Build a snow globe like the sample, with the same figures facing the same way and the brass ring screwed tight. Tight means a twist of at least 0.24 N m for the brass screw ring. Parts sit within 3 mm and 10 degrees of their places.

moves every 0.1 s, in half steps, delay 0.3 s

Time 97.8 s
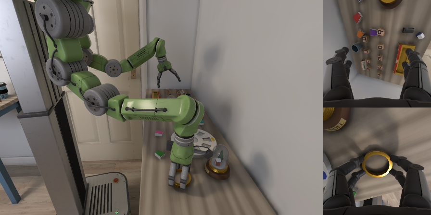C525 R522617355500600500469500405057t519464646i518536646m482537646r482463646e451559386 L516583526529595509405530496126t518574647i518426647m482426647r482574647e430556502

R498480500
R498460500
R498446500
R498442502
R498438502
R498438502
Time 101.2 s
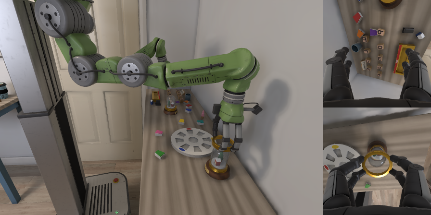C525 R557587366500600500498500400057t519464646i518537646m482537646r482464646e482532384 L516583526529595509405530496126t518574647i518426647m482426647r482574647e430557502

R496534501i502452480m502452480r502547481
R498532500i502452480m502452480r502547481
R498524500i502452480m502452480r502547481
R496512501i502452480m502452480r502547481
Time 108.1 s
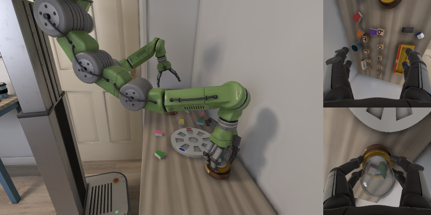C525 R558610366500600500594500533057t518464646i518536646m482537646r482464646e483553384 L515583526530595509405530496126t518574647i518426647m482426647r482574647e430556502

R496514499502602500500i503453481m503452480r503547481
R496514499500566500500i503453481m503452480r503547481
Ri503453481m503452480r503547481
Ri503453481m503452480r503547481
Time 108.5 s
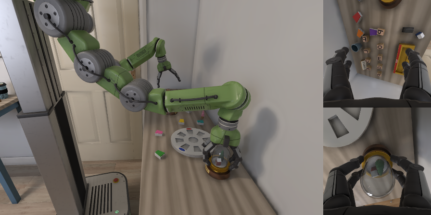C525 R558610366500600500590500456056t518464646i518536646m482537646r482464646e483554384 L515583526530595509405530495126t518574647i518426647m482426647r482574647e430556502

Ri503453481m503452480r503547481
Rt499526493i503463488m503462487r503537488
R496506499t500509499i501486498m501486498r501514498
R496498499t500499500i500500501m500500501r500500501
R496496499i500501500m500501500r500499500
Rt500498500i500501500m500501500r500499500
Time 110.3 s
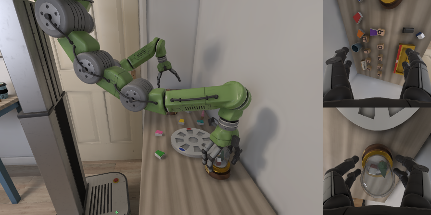C525 R558610366500600500583500556084t519450646i518550647m482550647r482450647e482553384 L516583526529595509405530496126t518574647i518426647m482426647r482574647e429556502

R498498502500388500500
R496498499500388500500
R498496500500390500500
R498496502500388500500
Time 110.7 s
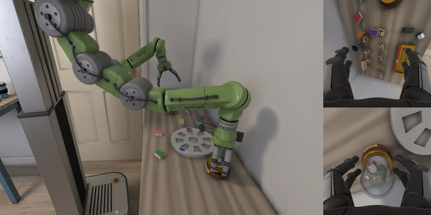C525 R558610366500600500526500597084t519450646i518550647m482550647r482450647e482552384 L516583526529595509405530496126t518574647i518426647m482426647r482574647e429556502

R498498502500388500500
R496500501500390500500
R496498501500390500500
R498496500500396498500
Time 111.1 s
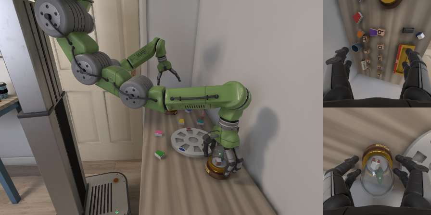C525 R558610366500600500446500584084t519450646i518550647m482550647r482450647e482550384 L516583526529595509405530496126t518574647i518426647m482426647r482574647e429556502

R498496500500434498500
R498498502500476500500
R498498502
hold
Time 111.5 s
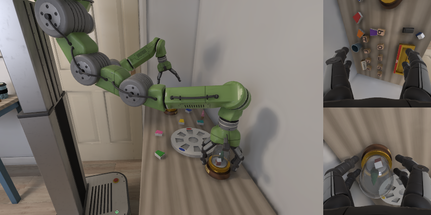C525 R558610366500600500402500520084t519450646i518550647m482550647r482450647e482548384 L516583526529595509405530496126t518574647i518426647m482426647r482574647e429556502

Rt500503500i500498500m500497500r500503500
Rt500505500i500495500m500495500r500505500
Rr500505500
Ri500495500m500495500r500505500
Rt500502500i500495500m500495500r500505500
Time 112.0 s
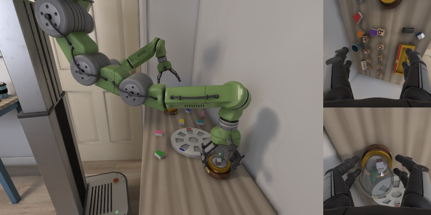C525 R558610366500600500400500509082t519452646i518549647m482549647r482451647e482548384 L516583526529595509405530496126t518574647i518426647m482426647r482574647e429556502

Ri500495500m500495500r500505500
Rt500504500i500495500m500495500r500505500
Rt500505500i500495500m500495500r500505500
Rt500505500i500495500m500495500r500505500
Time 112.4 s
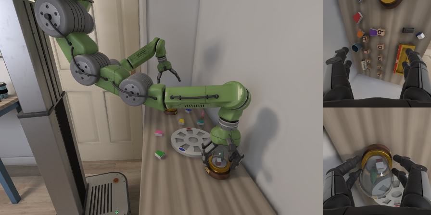C525 R558610366500600500400500509072t519456646i518544647m482543647r482457646e482548384 L516583526529595509405530496126t518574647i518426647m482426647r482574647e429556502

Rt500505500i500495500m500495500r500500501
Rt500501500i500500499m500501500r500499500
Rt500513499i500481497m500481497r500520497
Rt500526494i500463489m500463489r500539488
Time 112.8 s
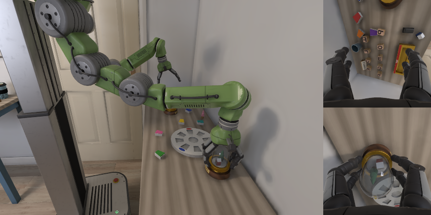C525 R558610366500600500400500509062t519461646i518539647m482538647r482459647e482548384 L516583526529595509405530496126t518574647i518426647m482426647r482574647e429556502

Rt500536488i500450480m500450479r500551479
R498500502
R498504502
R496510499500502500500
R496514499500516500500
R496514499500536500500
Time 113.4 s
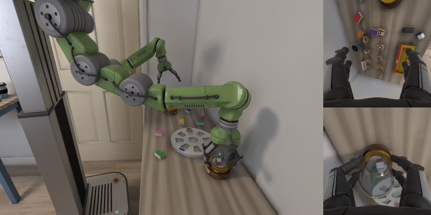C525 R558610366500600500400500509057t520464646i518537646m482536646r482463646e482548384 L516583526529595509405530496126t518574647i518426647m482426647r482574647e429556502

R496514499500566500500
R496516499500594500500
R496516499500610500500
R496514499500614500500
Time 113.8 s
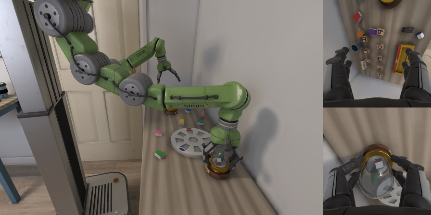C525 R558610366500600500404500527057t520464646i518537646m482536646r482463646e483548384 L515583526530595509405530495126t518574647i518426647m482426647r482574647e429556502

R496514499502614500500
R496516499500612500500
R494516501500612502500
R494514501500612502500
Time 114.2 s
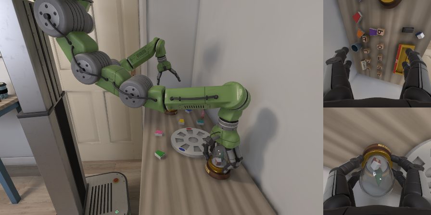C525 R558610366501600500461500592057t520464646i518537646m482536646r482463646e483551384 L515583526530595509405530495126t518574647i518426647m482426647r482574647e429556502

R494516501500614500500
R494516501500612500500
R494514501502612502500
R494514501502612502500
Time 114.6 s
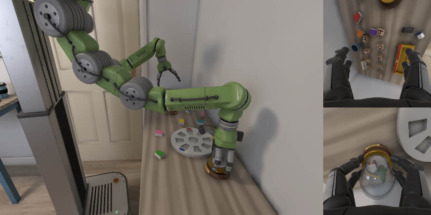C525 R558610366501600500540500592057t520464646i518537646m482536646r482463646e483552384 L515583526530595509405530496126t518574647i518426647m482426647r482574647e429556502

R496516501500614502500
R496514501500614502500
R494514501500612500500t498533489i501451480m501453480r501548480
R496516501500612500500i501451480m501453480r501548480
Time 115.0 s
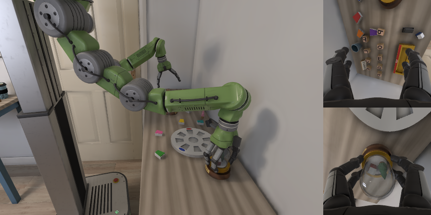C525 R558610366500600500594500533057t520464646i518537646m482535646r482463646e483553384 L515583526530595509405530496126t518574647i518426647m482426647r482574647e429556502

R495514503502612502500i501451480m501453480r501548480
R495514503502606502500i501452480m501453480r501548481
R496514501500568500500i501451480m501453480r501548481
R496514501500526500500i501452480m501453480r501548481
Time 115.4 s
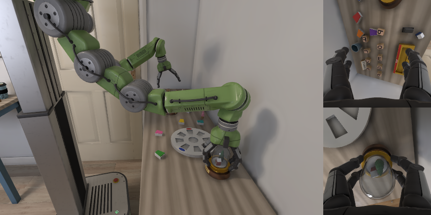C525 R558610366500600500589500454057t520464646i518537646m482536646r482463646e483554384 L515583526530595509405530496126t518574647i518426647m482426647r482574647e430556502

Ri501452480m501453480r501548481
Ri501452480m501453480r501548481
Rt499526493i501462488m501463488r501538488
R496506501t500509499i500486498m500486498r500514498
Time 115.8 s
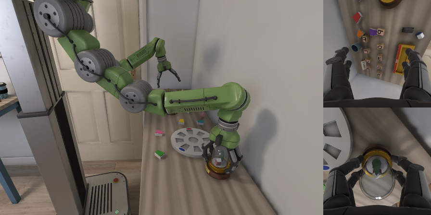C525 R558610366501600500571499429057t520464646i518537646m482536646r482463646e483555384 L515583526530595509405530495126t518574647i518426647m482426647r482574647e430556502

R495498503t500499500i500500501m500500501r500500501
R498496502i500501500m500501500r500499500
Rt500498500i500501500m500501500r500499500
R496498501t500498500i500501500m500501500r500499500
R496498501500494500500t500495500i500505500m500505500r500496500
R496498501500458500500t499489500i500511500m500512500r500489500
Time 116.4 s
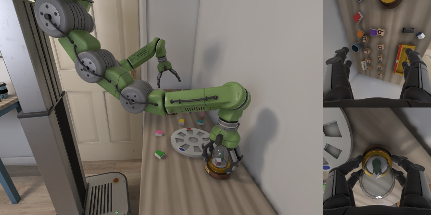C525 R558610366500600500571500429062t520461646i518539647m482538647r482460647e483555384 L516584526529595509405530496126t518574647i518426647m482426647r482574647e429556502

R498498502500418500500i500512500m500513500r500490500
R498498502500400500500i500507500m500508500r500494500
R498498502500398500500i500502500m500502500
R496500501500396500500
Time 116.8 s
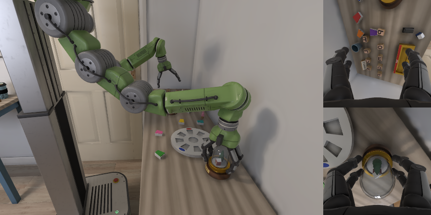C525 R558610366500600500579500439072t520456646i518544647m482543647r482456647e483555384 L516583526530595509405530495126t518574647i518426647m482426647r482574647e429556502

R496498501500396500500
R498498502500396500500
R498498500500396500500
R498498500500396500500
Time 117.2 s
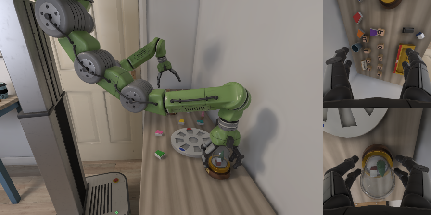C525 R558610366500600500598500518085t519450646i518551647m482551647r482450647e482554384 L516583526529595509405530496126t518574647i518426647m482426647r482574647e429556502

R496498501500396500500
R498498502500396498500
R498498502500396500500
R498496500500396500500
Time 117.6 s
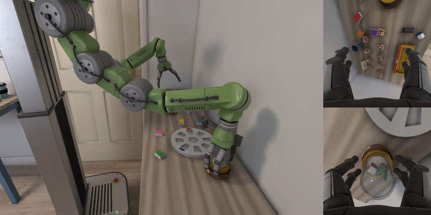C525 R558610366500600500558500582085t519450646i518551647m482550647r482450647e483553384 L516583526529595509405530496126t518574647i518426647m482426647r482574647e429556502

R496498501500396500500
R496498501500396498500
R498498502500396498500
R498496500498396500500
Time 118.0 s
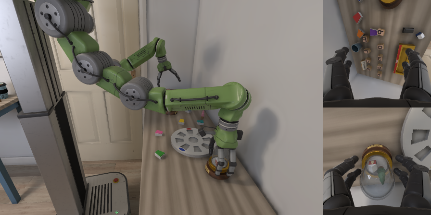C525 R558610366500600500494500600085t519450646i518551647m482550647r482450647e483552384 L516583526529595509405530496126t518574647i518426647m482426647r482574647e429556502

R498498500498398500500
R498498502500396500500
R496498501500402500500
R498498502500440500500
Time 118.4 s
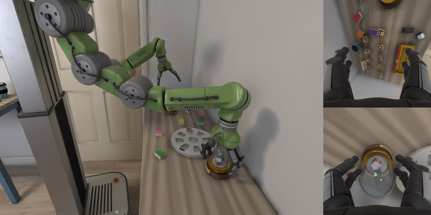C525 R558610366500600500427500568085t519450646i518551647m482550647r482450647e482550384 L516583526529595509405530496126t518574647i518426647m482426647r482574647e429556502

R498498502500478500500
hold
hold
Rt500505501i500498500m500498500r500503500
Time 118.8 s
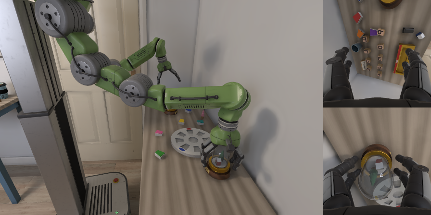C525 R558610366500600500400500510085t519450646i518551647m482550647r482450647e482549384 L516583526529595509405530496126t518574647i518426647m482426647r482574647e429556502

Rt500507501i500495500m500496500r500505500
Rm500496500
Rt500502500i500495500m500496500r500505500
Ri500495500m500496500r500505500
